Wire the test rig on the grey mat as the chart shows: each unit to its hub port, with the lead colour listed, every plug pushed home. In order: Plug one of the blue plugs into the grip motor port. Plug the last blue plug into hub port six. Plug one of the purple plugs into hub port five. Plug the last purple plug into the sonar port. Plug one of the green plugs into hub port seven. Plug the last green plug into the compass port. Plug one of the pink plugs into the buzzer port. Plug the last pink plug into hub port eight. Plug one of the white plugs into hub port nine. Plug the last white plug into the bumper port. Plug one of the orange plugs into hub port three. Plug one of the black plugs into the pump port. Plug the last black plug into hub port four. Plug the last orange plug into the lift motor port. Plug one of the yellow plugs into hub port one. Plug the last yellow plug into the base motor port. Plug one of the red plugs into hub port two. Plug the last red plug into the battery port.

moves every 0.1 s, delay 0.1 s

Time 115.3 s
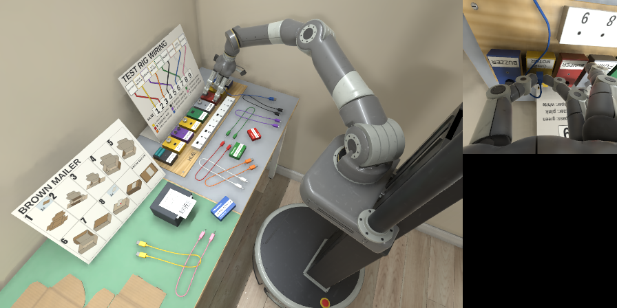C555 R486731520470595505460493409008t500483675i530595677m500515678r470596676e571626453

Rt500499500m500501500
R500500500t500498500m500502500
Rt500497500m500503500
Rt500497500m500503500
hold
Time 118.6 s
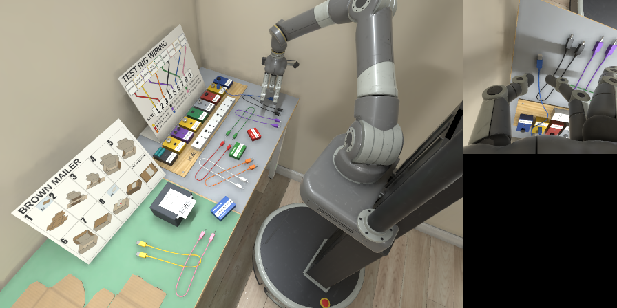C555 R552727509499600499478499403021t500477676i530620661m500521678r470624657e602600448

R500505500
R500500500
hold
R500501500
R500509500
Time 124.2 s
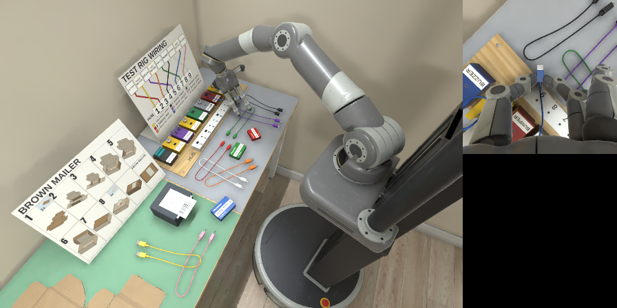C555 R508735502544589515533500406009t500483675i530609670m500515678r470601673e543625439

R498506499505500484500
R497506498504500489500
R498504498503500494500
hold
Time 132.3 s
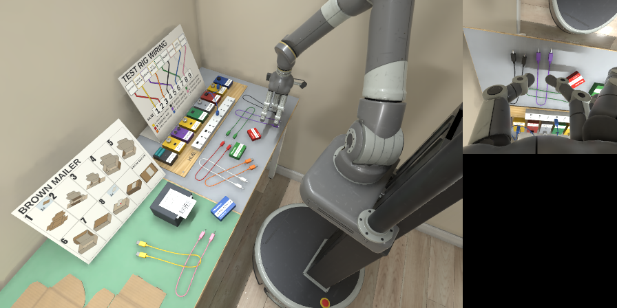C555 R556722472499600500465499406020t500478675i530625657m500521678r470622659e598575428

R503528499
R500516499
hold
hold
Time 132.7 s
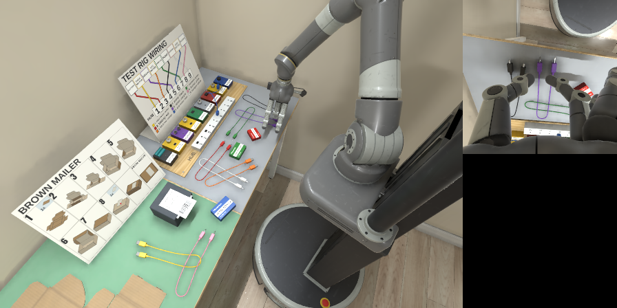C555 R556730471500600500465500406020t500478675i530625657m500521678r470622659e596579432

hold
R500509500
R501519500
R500520500
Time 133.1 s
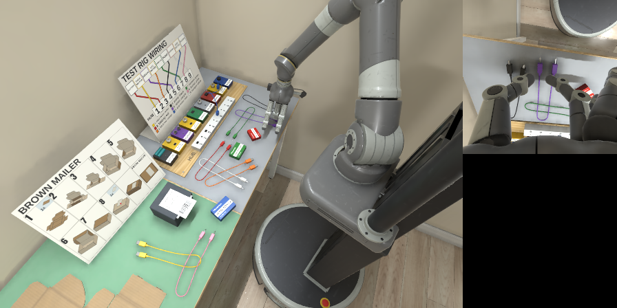C555 R557734471500600500465500406020t500478675i530625657m500521678r470622659e595581434

R500517500
R500513500
R500510500
R500505500
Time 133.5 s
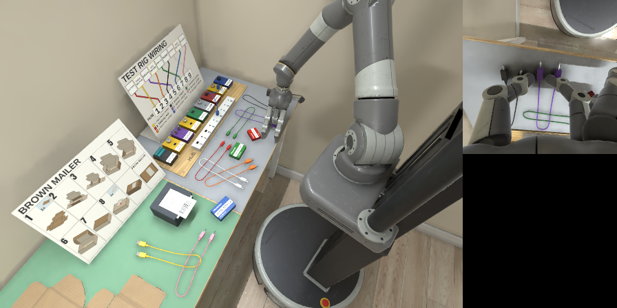C555 R557740472500600500465500406020t500478675i530625657m500521678r470622659e593585437

hold
Rt500499501
hold
Rt500499501
hold
Rt500503500m500497500r500503497
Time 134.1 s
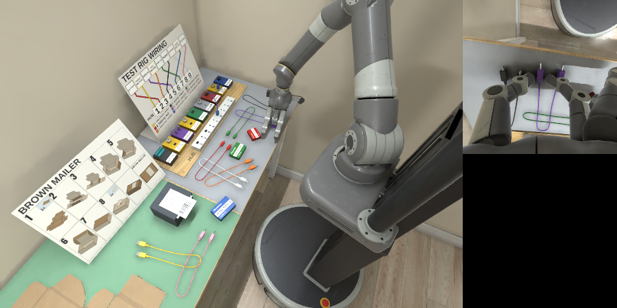C555 R557740471500600500465500406020t500477676i530625657m500521678r470622659e593585437

Rt500505500m500496500
Rm500496500
R500502499t500505500m500496500r500503497
Rt500505500m500496500
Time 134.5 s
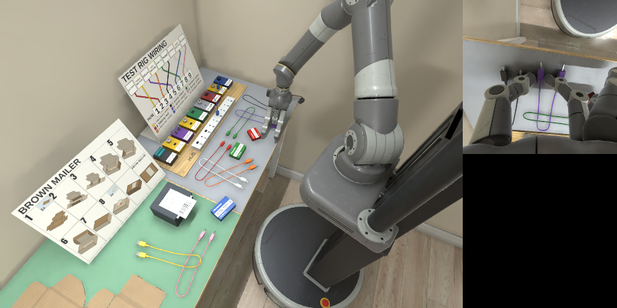C555 R557740472500600500465500406013t500480676i530625657m500517678r470621660e593585437

Rt500505500m500496500
R500502498t500506499m500496500
Rt500502499m500499500
Rt500504498i500498502m500495498r500503497
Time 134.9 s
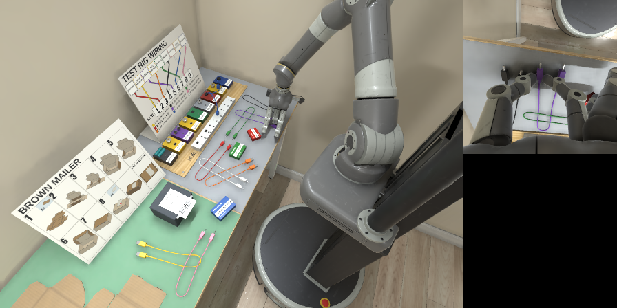C555 R557740472500600501465501406009t500482676i530625657m500515678r470621661e592585437

Rt500506498i500493506m500492497r500499501
R500501499m500493497r500496504
Ri500492506r500494504
R500502499i500492506r500494504
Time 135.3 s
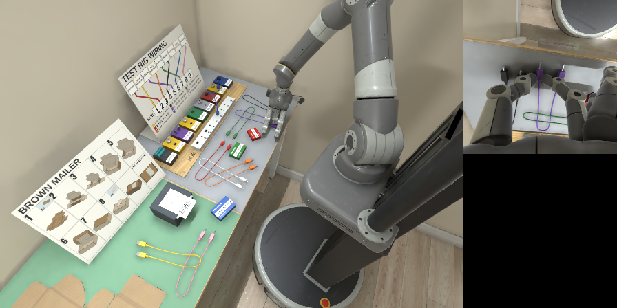C555 R557740472500600500465500406008t500483676i530618663m500513678r470616665e593585437

Ri500492506r500493505
Ri500492505r500492505
Ri500493504r500492505
Ri500494503
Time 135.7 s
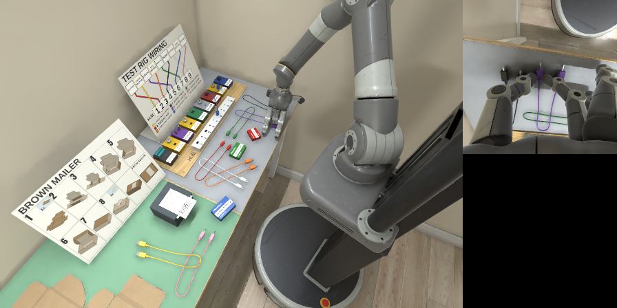C555 R557740472500600500465500406008t500483676i530607670m500514678r470606670e593585437

R500498500500500500500i500494503r500495503
R500489499i500494503r500496502
R499477499499499500500
R498462500499497500500
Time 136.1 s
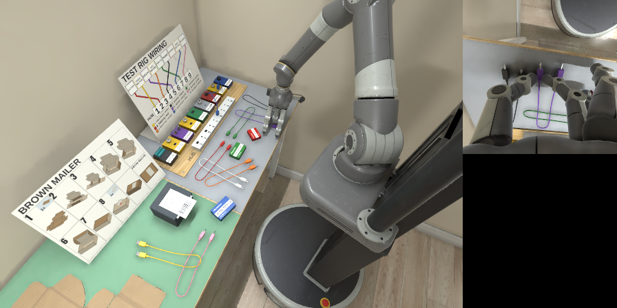C555 R557735471500600500465500406007t500483676i530601673m500514678r470601673e594582435

R497452500500495500500m500493497r500499501
R496447499500494500500
R496445499499494500500
R496444500499494500500
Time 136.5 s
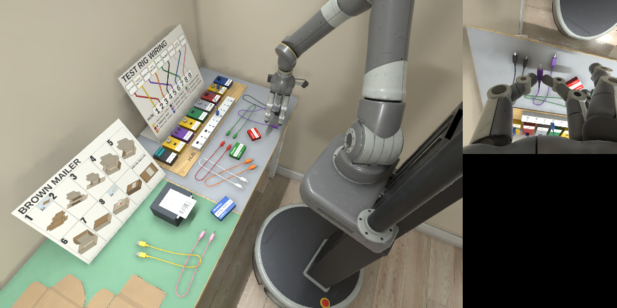C555 R555712471500600501473501404007t500483676i530600674m500514678r470601674e600570422

R496444500499494500500r500501499
R496444500499494500500
R496444500499494500500
R495444501499493500500r500499500
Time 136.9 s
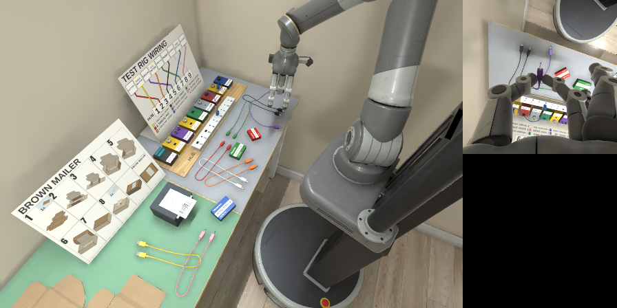C555 R553687471500600500483500402007t500483676i530600674m500514678r470601673e602560407

R491450503499493500500
R478478512499491500500
R466510523499489500500
R461531529499488500500
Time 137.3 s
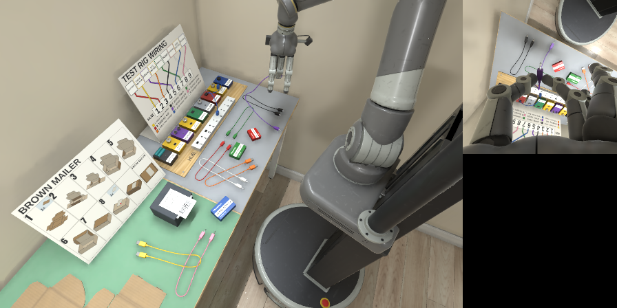C555 R545677476500600500497500400007t500483676i530600674m500514678r470600674e600561410

R461538528500489500500
R461539525501489501500
R461539526501489501500
R461540527501490501500
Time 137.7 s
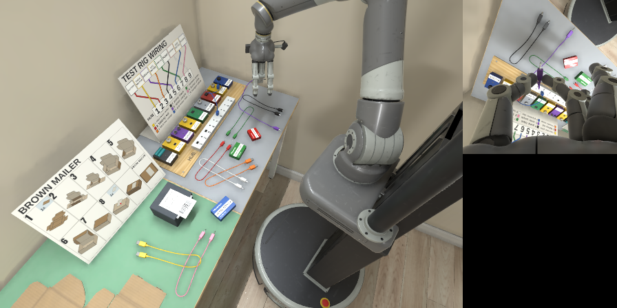C555 R527694488500600498514498401007t500483676i530600674m500514678r470600674e591577430

R462540527501490500500
R463539525502490500500
R465540523502490501500
R474542518502492501500
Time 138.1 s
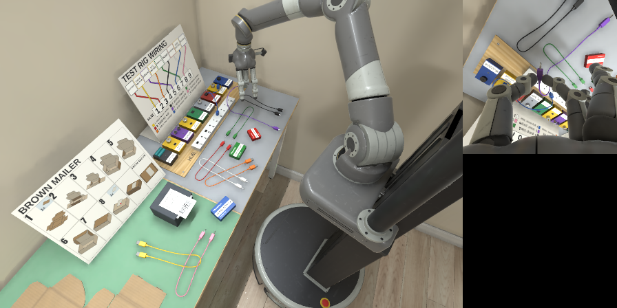C555 R511711498501600498529498404007t500483676i530600674m500514678r470600674e578597443

R484543512501496501500e486536516
R492538506501498501500e494528512
R498531502
R500518500
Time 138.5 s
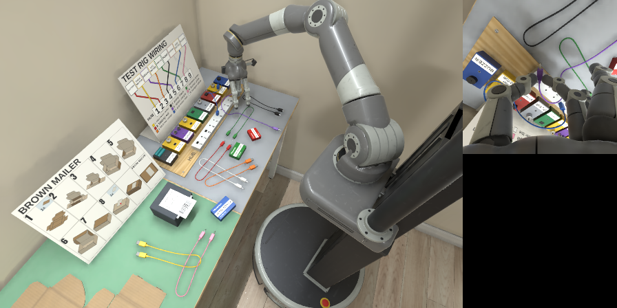C555 R506728502500600498533498406007t500483676i530600674m500514678r470600674e573610448

hold
hold
hold
R501506501501500500500
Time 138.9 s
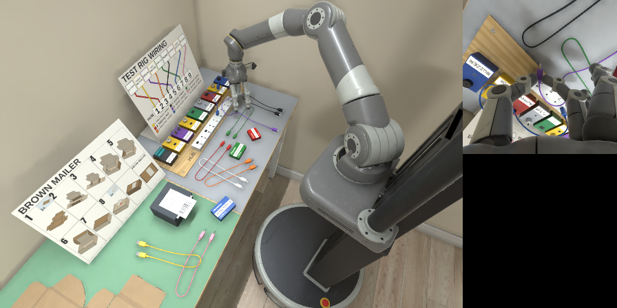C555 R506729501500600499533499406007t500483676i530600674m500514678r470600674e573610448

R501512501502500499500
R501512500503500494500
R501507501504500488500
R501505501505500484500
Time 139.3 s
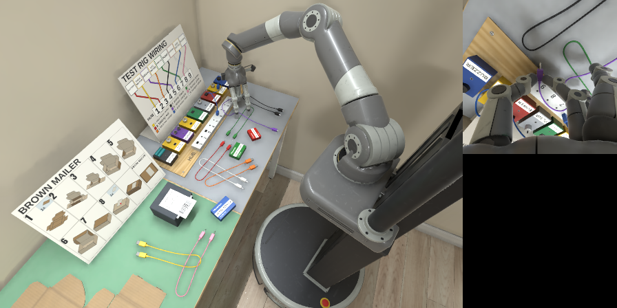C555 R507734502509600503533500406007t500484676i530600674m500514677r470600674e566613447

R500503500506500483500
R500502500507500482500
R500503500507500481500
R499504500506501481500
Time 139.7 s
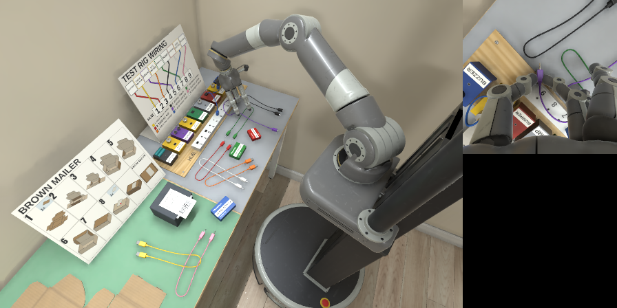C555 R508735502534593512533500406007t500484676i530600674m500514677r470600674e550618441

R498505500506501481500
R498506499506500482500
R498506499506499484500
R498504499505500489500
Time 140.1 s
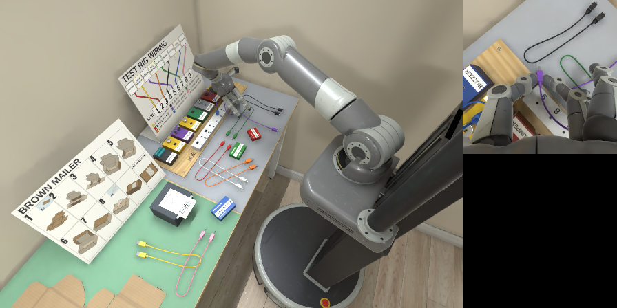C555 R508737502556580520533500406007t500484676i530600674m500514677r470600674e535632434

R498503499503500494500
hold
R500501499
R502495500500500501500
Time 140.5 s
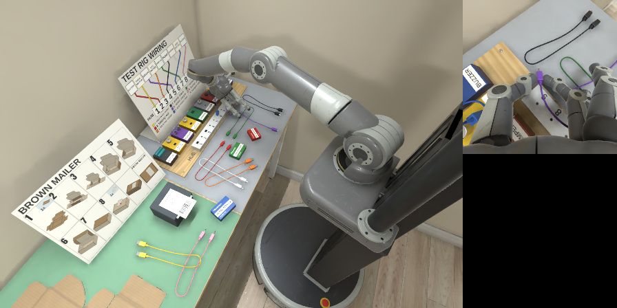C555 R508737502560577521533500406008t500484676i530600674m500515678r470600673e532636432

R504488501499500504500
R505480502498500508500
R504477502497500510500
R502485500498500507500
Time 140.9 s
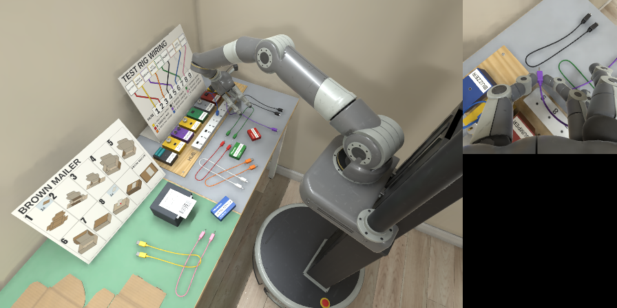C555 R509730503552583519533501406008t500484676i530600674m500515678r470600673e539623435

R500495500499500503500
hold
R500500500
R502498499499500501500t500507497i500502499m500489496r500502499
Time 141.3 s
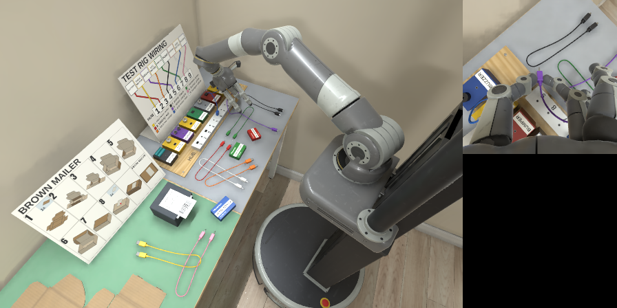C555 R509729503550585518533501406008t500484676i530600674m500515678r470600673e540621435

R505488495497501507500t500514494i500504498m500479491r500503498
R509475489495502514500t500521489i500502499m500468483r500501499e540455509
R511465482493505521500t500523489i500497501m500466482r500497502
R507464476492511525500i500495503r500495503
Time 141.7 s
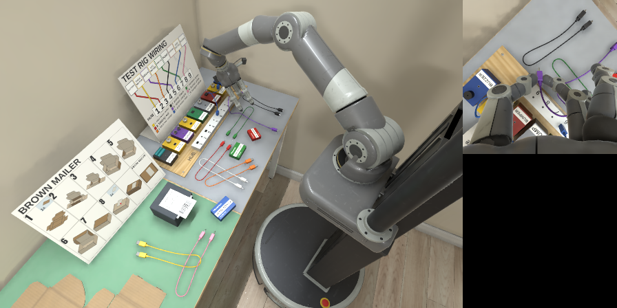C555 R512720498533594511529501404005t500485675i530601673m500514677r470601673e556604438

R496474472493520524500i500495503r500495503
R487487469495528520500i500496502r500496502
R482495469497532518500
R481498469499533517500
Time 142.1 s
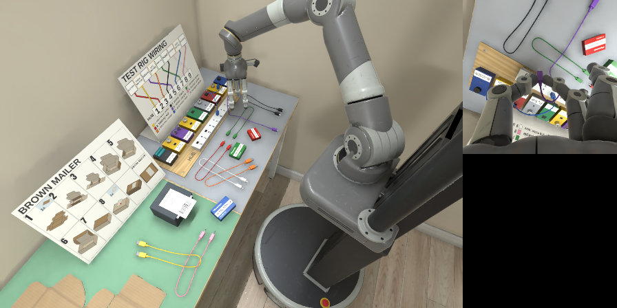C555 R507713484503600498491499400005t500485675i530596676m500514677r470596676e572590437

R481499468501533516500
R481500468503532516500
R481500471504529514500e494473472
R482500474505527512500e481475466
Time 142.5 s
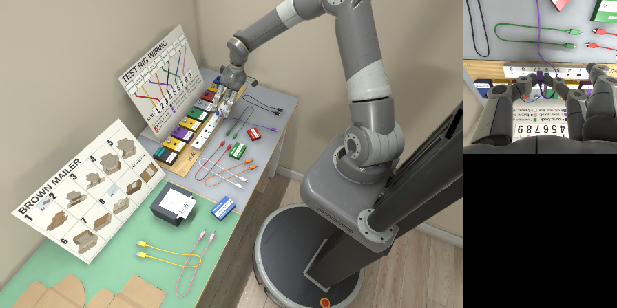C555 R498713471481598507447496416005t500485675i530595676m500514677r470596676e574579428

R482500480506524510500e475480466
R484500486505521508500
R485500490505519506500
R485501492505518505500e467494468
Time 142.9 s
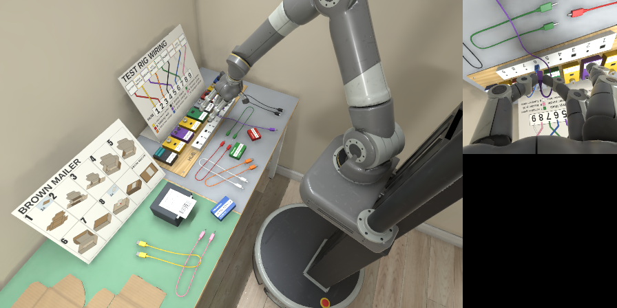C555 R491713465474594522422493438005t500485675i530595676m500514677r470596676e562572413

R483501495505517504500e467499471
R484505499505516503500e463505472
R485515501504515502500e457513473
R487523501503511501500
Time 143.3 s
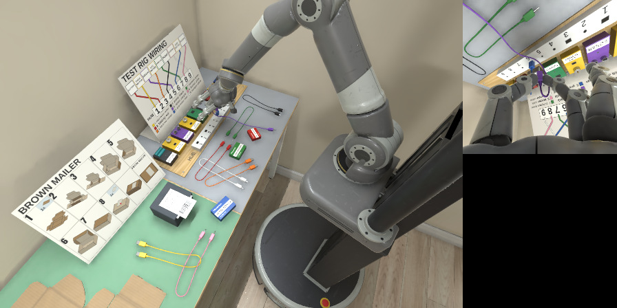C555 R484716464476591534409491459005t500485675i530595676m500514677r470596676e547574402

R492525501
R497521502
R500511501501500500500
hold
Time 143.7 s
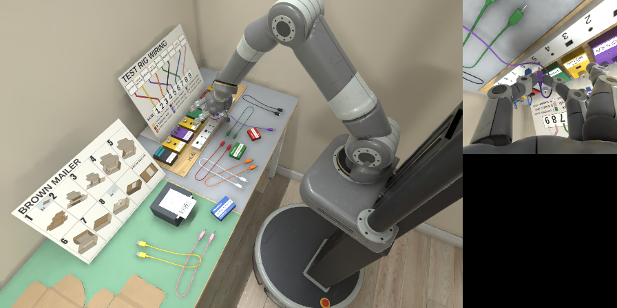C555 R482724464477590536407492463005t500485675i530595676m500514677r470596676e537581399

hold
hold
R501499501500489500500
R502498501501479500500
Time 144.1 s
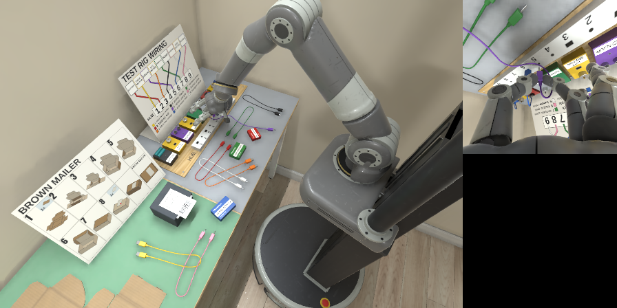C555 R482724464475590535410492457005t500485675i530595676m500514677r470596676e539580401

R503496503501476501500
R501496502500477501500
R501496502500479501500
R501497502500480501500e538504535
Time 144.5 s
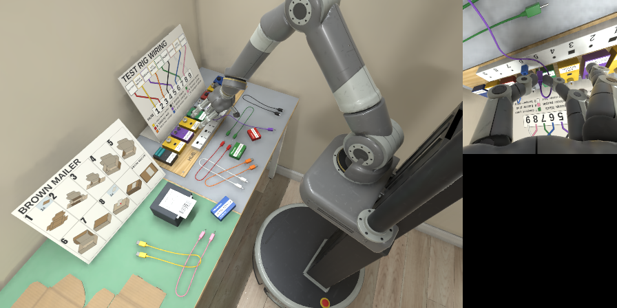C555 R482723465464590526430493429005t500485675i530595676m500514677r470596676e553579415

R501496502500484502500
R500495501t500521490i500499501m500466481r500499500
R500494501500502502500
R498496499500511501500
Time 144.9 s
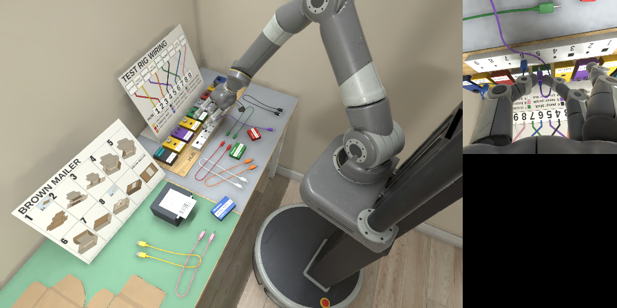C555 R483721465459589522439491421005t500485675i530595676m500513677r470595676e561579420

R498498498500516501500
R499499499500518500500
R499498500501519500500
R498498499501520500500
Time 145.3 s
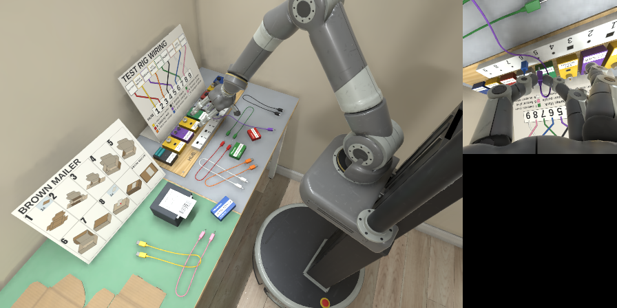C555 R482720465466588531421490440005t500485675i530594677m500513677r470595676e547577406

R497499499501521499500
R498499500501521499500
R498499500501524500500e470509463
R498498499501530500500
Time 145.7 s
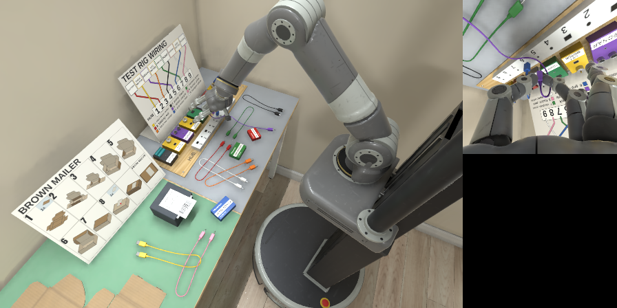C555 R482720465478588541405490469005t500485675i530594677m500513677r470595676e535579391

R497498500501535499500
R495499500501538499500
R496499500501538499500
R497499500500538499500
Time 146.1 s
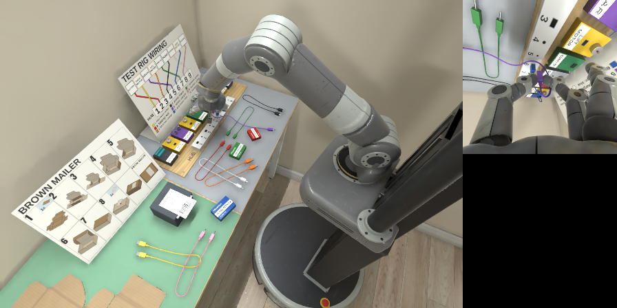C555 R481719465503588547403491524005t500485675i530594677m500513677r470595676e522589377

R497500501500538499500
R496500502500538499500
R497500501500538499500
R498500502500537500500
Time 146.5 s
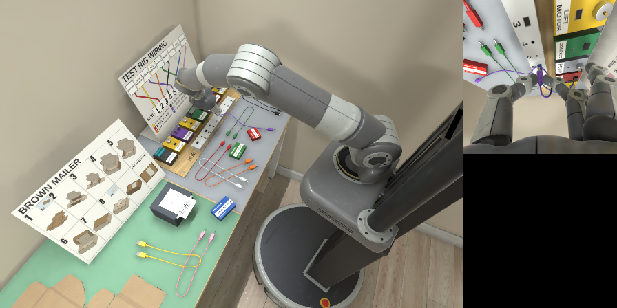C555 R480719465529588537433491574005t500485675i530594677m500513677r470595676e513603376

R499500503500537500500
R499500503500538499500
R499500504500537499500
R500500504500537500500
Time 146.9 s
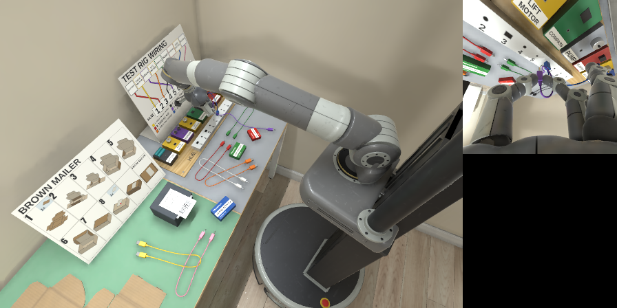C555 R480719465544588519477491597005t500485675i530594677m500513677r470595676e510615384

R501499503499535501500
R502499502499527500500
R502499501499511500500
R501499499500487500500
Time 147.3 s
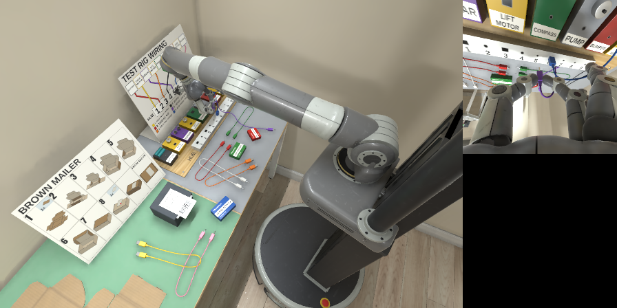C555 R480718466547588497522491597005t500485675i530594677m500513677r470595676e511627398

R501499497500470500500
R501499496500464500500
R501499497500463500500
R501499498500462500500
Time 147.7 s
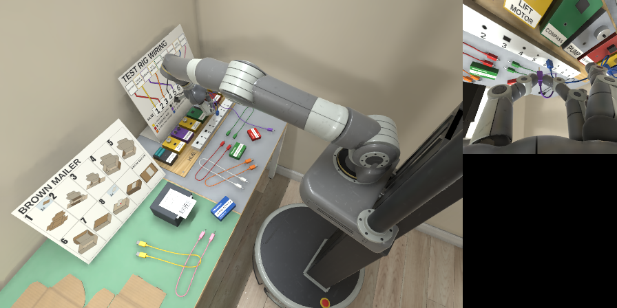C555 R480718465543588520473492596005t500485675i530594677m500513677r470595676e510615385

R502499497500461500500
R502500497501461500500
R503500497501462501500
R503500498500462500500
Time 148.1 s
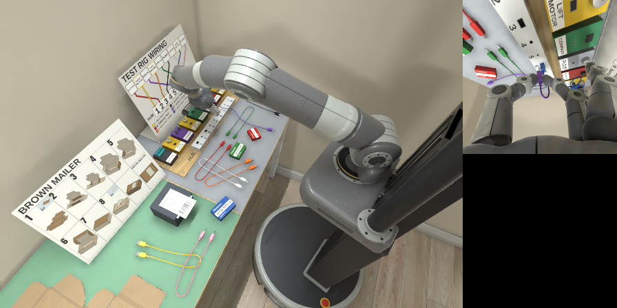C555 R481718465524588540424491565005t500485675i530594677m500513677r470595676e515599375

R503500498500462500500
R504500499500462500500
R504500499500462501500
R503501500500462501500
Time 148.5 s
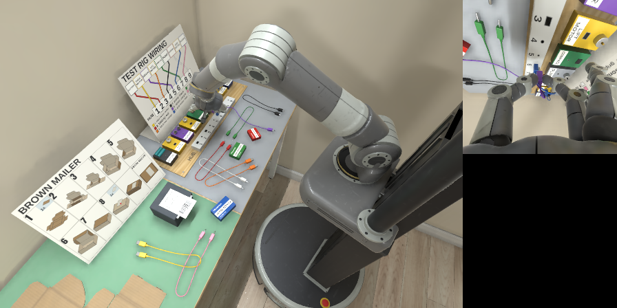C555 R481719464502588547402492519005t500485675i530594677m500513677r470595676e522589376

R503501501500465500500
R503501501500470500500
R503501501499473501500
R503501501499475501500
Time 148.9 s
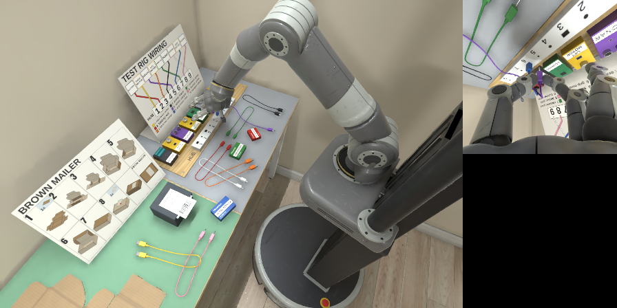C555 R482719464476588541407492463005t500485675i530594677m500513677r470595676e536578391

R502500503499478500500
R501500502499480500500
R501501502499481501500
R502501503499482501500
